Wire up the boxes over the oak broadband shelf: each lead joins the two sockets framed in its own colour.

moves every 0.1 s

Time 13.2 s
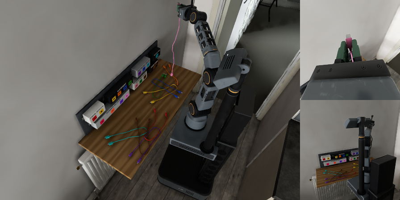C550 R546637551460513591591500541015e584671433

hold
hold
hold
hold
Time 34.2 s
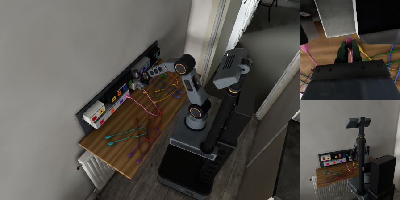C550 R480780520464591522553500585015e550681468

R496500503501500501500
R494500504
R492500505
R490500506501500502500
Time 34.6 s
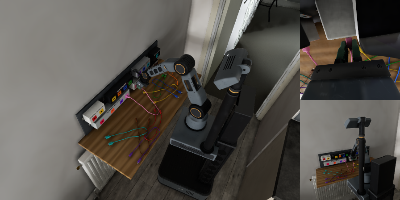C550 R480780520465591522553500584015e549681469

R488501507
R487501508502500503500
R487501508
R490501506502500502500
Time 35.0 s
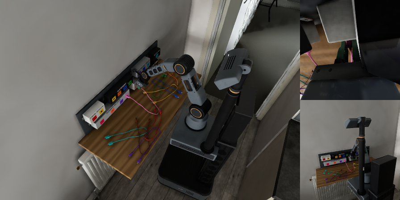C550 R479780521464591523554500584015e548682469

hold
hold
R493501504501500501500
R497500502
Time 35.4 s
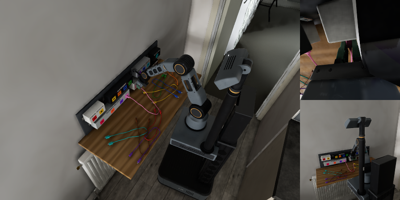C550 R479780521465591523554500584015e548682469

R499500500500500501500
R501500499500500500500
R502500499
hold
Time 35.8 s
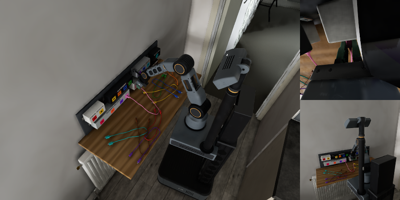C550 R479780521465591523554499584015e549682469

hold
R500500500
hold
hold
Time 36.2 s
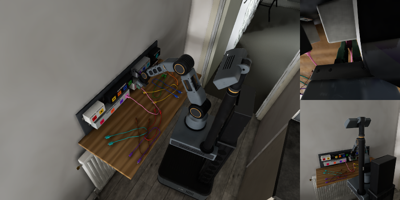C550 R479780521465591523554499584015e549682469

hold
R501500500500500500510
hold
hold
hold
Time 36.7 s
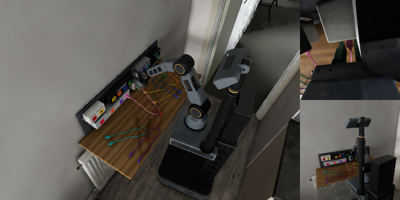C550 R479780521465591523554499584025e549682469

R503497498500500500505
R509492494
R517486494500502500500
R523481501500508500500
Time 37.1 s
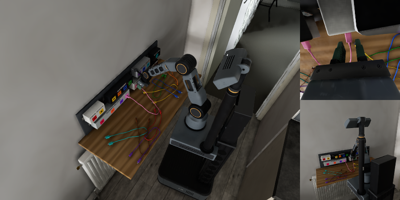C550 R482777519465591523554499584030e553679466

R524480511500514500500
R523482519500518500500
R522485524500520500500
R521489526500520500500
